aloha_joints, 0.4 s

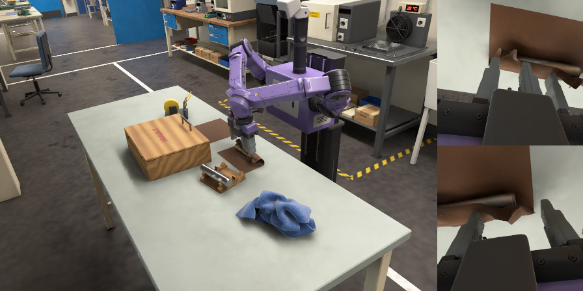R joints 138 -13 50 76 -3 -80 78, 455 107 925, 1 1 -100, 3 -100 -1, 84. L joints 141 39 42 95 -16 -103 70, 488 238 958, -14 0 -99, 4 -100 0, 30. Torso joints 623. Base. Camera 1118 1264 1644, -38 -79 -48, -88 47 -8
[2.466, 0.686, 0.736, 1.666, -0.278, -1.806, 1.219, 0.32, 2.407, -0.229, 0.878, 1.329, -0.055, -1.398, 1.368, 0.89, 0.623, 0.000, 0.000, 0.000]

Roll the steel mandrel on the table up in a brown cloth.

[2.463, 0.685, 0.736, 1.662, -0.277, -1.807, 1.218, 0.32, 2.386, -0.243, 0.868, 1.295, -0.050, -1.419, 1.364, 0.89, 0.623, 0.000, 0.000, 0.000]
